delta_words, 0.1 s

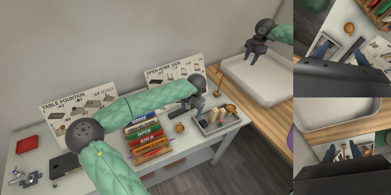R 574 661 833, 0 100 0, 37 0 -93, 45. L 180 739 534, 0 100 0, -74 0 67, 82. Camera 924, -6 75 66, 100 8 0

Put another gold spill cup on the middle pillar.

R right 0 L left 35 down 43 near 10 tipaway 0
